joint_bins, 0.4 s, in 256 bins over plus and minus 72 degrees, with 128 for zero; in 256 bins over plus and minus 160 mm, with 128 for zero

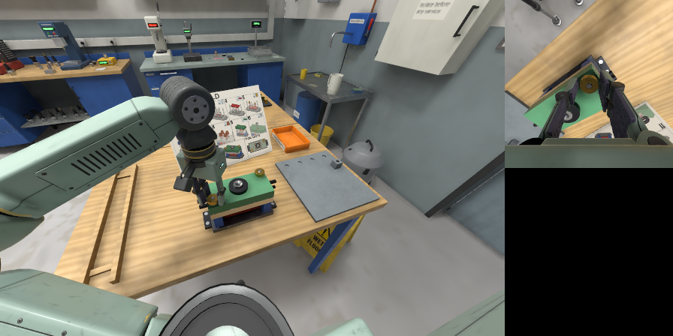R joints -66 105 58 131 57 103 143, 525 -20 144, 0 -1 -100, 58 81 0, 36. Torso joints 621. Base. Camera 235 -27 496, 69 -24 -68, -33 -94 0

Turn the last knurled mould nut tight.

120 141 133 128 122 115 53 76 128 128 128 128
